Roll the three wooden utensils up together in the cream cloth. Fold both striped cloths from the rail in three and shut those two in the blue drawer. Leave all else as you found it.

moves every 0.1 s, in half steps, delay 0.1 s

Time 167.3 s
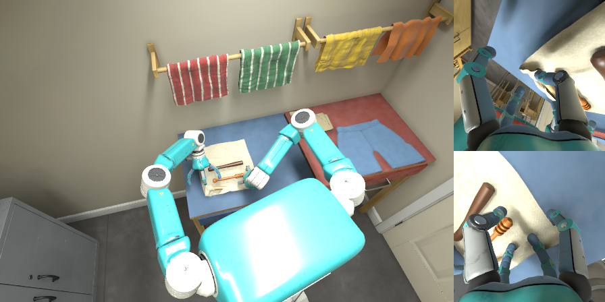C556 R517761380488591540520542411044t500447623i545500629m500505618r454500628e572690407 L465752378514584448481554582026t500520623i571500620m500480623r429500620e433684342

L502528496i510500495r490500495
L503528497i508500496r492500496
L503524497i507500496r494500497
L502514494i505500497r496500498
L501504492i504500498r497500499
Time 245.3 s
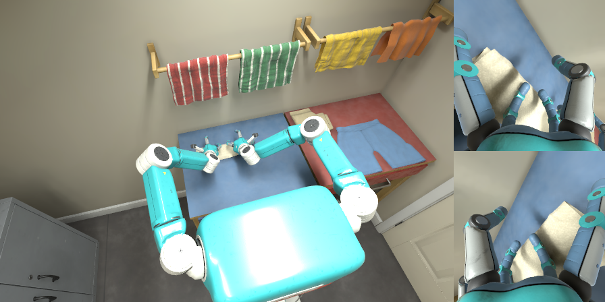C556 R501757436468555577492579440048t500448624i598500607m500509622r468500623e579687395 L469755429492557582475420554047t500553624i597500607m500492622r469500623e433672357

L500502502
Rm500506502
Rm500504501
Rm500502500 Lm500496501
L500500500
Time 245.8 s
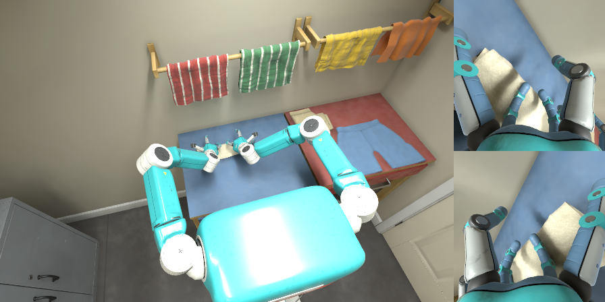C556 R501757436468555577492579439048t500448624i598500607m500509622r468500623e578687395 L469755430492557582475420554047t500553624i597500607m500492622r469500623e433673357

R499502504 L500500502
R500500508 L499500506
R500500510 L498500510
R499500514 L498500512
R497500516 L497502514
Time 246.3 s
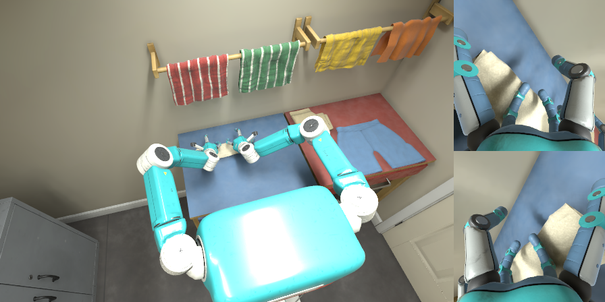C556 R501757438468555577492579439047t500448624i598500607m500508621r468500623e578687395 L468755432492557582475419554048t500553624i597500607m500492622r469500623e433673357

R497500516 L497502516
R497500516 L499500516
R497500518 L497500516
R496500520 L497500516e509504504
R497500518 L497500518e509506504
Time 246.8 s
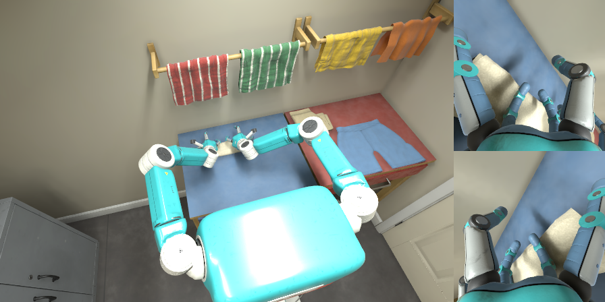C556 R500757443468555577492579440046t500448624i598500607m500507621r468500623e577688395 L468755436492557582475420554047t500553624i597500607m500493621r469500623e434674357

R497500516 L499500516e509506504
R497500516 L497500516e509506504
R497500518 L497500518
R496500520 L497500518
R497500518e493500497 L497502516
